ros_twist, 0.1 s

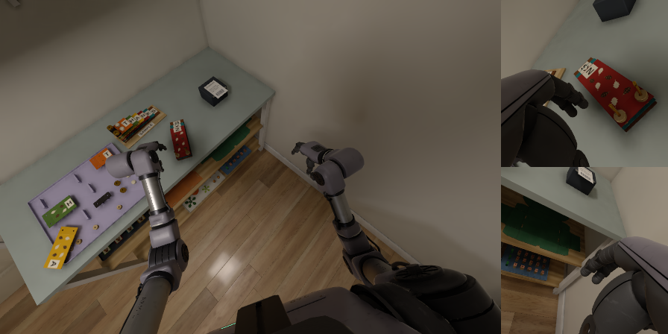R 410 -300 146, 0 0 -100, 99 15 0, 88, tips 15 -4 125, 25 98 125, 5 99 125, -11 40 66, -27 37 59. L 615 270 108, 0 0 -100, -99 15 0, 88, tips 15 3 125, 25 -99 126, 5 -99 125, -11 -40 66, -27 -38 59. Base. Head -17 69. Camera 213 -16 784, 35 -11 -93, -29 -96 0

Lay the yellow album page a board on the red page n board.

right_twist: {linear: {x: 0.000, y: 0.000, z: 0.000}, angular: {x: 0.00, y: 0.00, z: 0.00}}
right_gripper: {position: 0.088}
right_thumb: {thumb_x: 0.000, thumb_y: 0.000, thumb_z: 0.000}
right_index: {index_x: 0.000, index_y: 0.000, index_z: 0.000}
right_middle: {middle_x: 0.000, middle_y: 0.000, middle_z: 0.000}
right_ring: {ring_x: 0.000, ring_y: 0.000, ring_z: 0.000}
right_little: {little_x: 0.000, little_y: 0.000, little_z: 0.000}
left_twist: {linear: {x: -0.119, y: 0.222, z: -0.017}, angular: {x: 0.00, y: 0.02, z: 0.84}}
left_gripper: {position: 0.086}
left_thumb: {thumb_x: 0.000, thumb_y: 0.000, thumb_z: 0.000}
left_index: {index_x: 0.000, index_y: 0.000, index_z: 0.000}
left_middle: {middle_x: 0.000, middle_y: 0.000, middle_z: 0.000}
left_ring: {ring_x: 0.000, ring_y: 0.000, ring_z: 0.000}
left_little: {little_x: 0.000, little_y: 0.000, little_z: 0.000}
cmd_vel: {linear: {x: 0.000, y: 0.000}, angular: {z: 0.00}}
head: {pan: 0.00, tilt: 0.00}
